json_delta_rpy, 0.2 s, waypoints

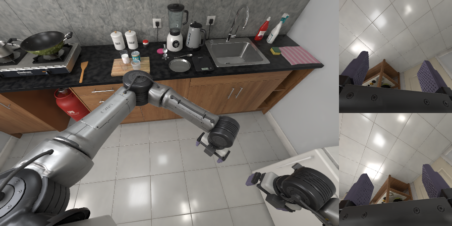R 459 -185 1146, 0 0 -100, 0 -100 0, 94. L 459 41 1146, 0 0 -100, 0 -100 0, 94. Base. Head 42 56. Camera 213 48 1686, 42 38 -83, 67 -74 0

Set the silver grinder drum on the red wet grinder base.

{"right": {"position": {"x": 0.0, "y": -0.2, "z": 0.0}, "rotation": {"roll": 0.0, "pitch": 0.1, "yaw": -0.2}}, "left": {"position": {"x": 0.0, "y": 0.5, "z": -0.9}, "rotation": {"roll": -0.7, "pitch": 0.0, "yaw": -0.1}}, "base": {"forward": 0.0, "left": 0.0, "turn_left": -3.0}}
